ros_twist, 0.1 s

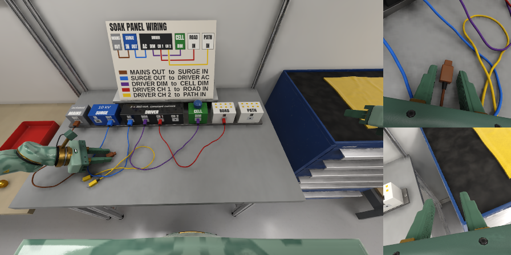R 426 -488 235, 74 -15 -65, -19 -98 0, 40. L 409 336 17, 37 -65 -66, -87 -50 1, 31. Base. Head 0 52. Camera 123 0 562, 62 0 -79, 0 -100 0

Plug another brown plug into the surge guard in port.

right_twist: {linear: {x: 0.000, y: 0.000, z: 0.000}, angular: {x: 0.00, y: 0.00, z: 0.00}}
right_gripper: {position: 0.040}
left_twist: {linear: {x: 0.000, y: 0.000, z: 0.000}, angular: {x: 0.00, y: 0.00, z: 0.00}}
left_gripper: {position: 0.000}
cmd_vel: {linear: {x: 0.000, y: 0.000}, angular: {z: 0.00}}
head: {pan: 0.00, tilt: 0.00}
